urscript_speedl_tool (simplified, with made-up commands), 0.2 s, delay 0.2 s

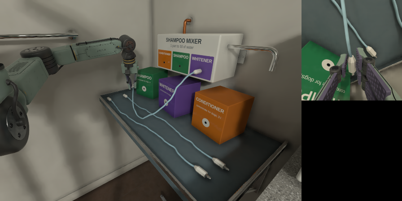R -113 287 826, 2 96 27, -100 0 7, 17. Base. Camera 382, -1 43 90, 100 2 0

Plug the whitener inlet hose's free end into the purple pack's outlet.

speedl(in_tool([0.166, -0.176, -0.044, 0.29, 0.00, 1.10]), a=5)
rq_move(255)
set_base([0.000, 0.000, 0.00])
